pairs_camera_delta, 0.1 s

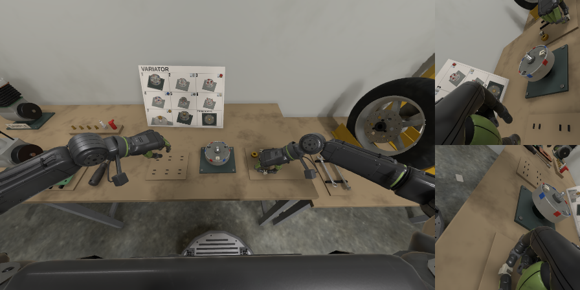R 202 116 622, 0 62 78, -99 -11 8, 3, tips 18 33 106, 18 59 108, 7 44 71, -10 40 63, -21 39 56. L -202 30 544, 8 35 93, -80 59 -16, 8, tips 15 -31 124, 15 -63 125, 6 -44 74, -10 -40 66, -21 -39 60. Base. Head -1 51. Camera 1353, 0 -62 -78

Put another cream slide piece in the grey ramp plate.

R: position x=+0 y=-7 z=-9 grip=-3 thumb thumb_x=+0 thumb_y=+6 thumb_z=-3 index index_x=+2 index_y=-9 index_z=-4 middle middle_x=+0 middle_y=+0 middle_z=-2 ring ring_x=+0 ring_y=+0 ring_z=-3 little little_x=+0 little_y=+0 little_z=-2 | L: position x=+0 y=+0 z=+0 grip=+1 thumb thumb_x=+0 thumb_y=+0 thumb_z=+0 index index_x=+0 index_y=-1 index_z=+1 middle middle_x=+0 middle_y=+0 middle_z=+0 ring ring_x=+0 ring_y=+0 ring_z=+0 little little_x=+0 little_y=+0 little_z=+0 | base forward=+0 left=+0 turn_left=+0.0
